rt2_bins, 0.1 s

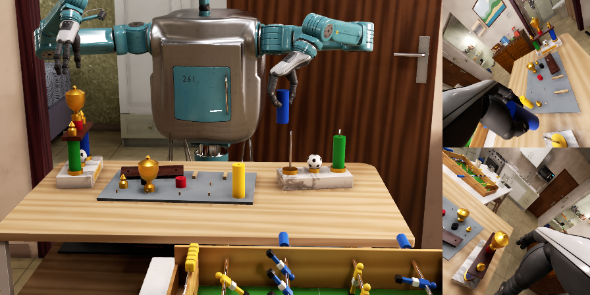R 462 -329 317, 0 0 -100, 100 0 0, 96, tips 15 -12 123, 21 106 124, 4 106 125. L 523 310 247, 0 0 -100, -67 75 0, 25, tips 15 -25 124, 24 -65 125, 6 -65 125. Base. Camera 2275 473 617, -94 -18 -27, -19 98 -1

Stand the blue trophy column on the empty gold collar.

0 128 128 128 128 128 128 0 128 128 128 128 128 128 128 128 128 125 133 124 128 128 128 227 128 128 128 128 128 128 128 128 128 128 128 128
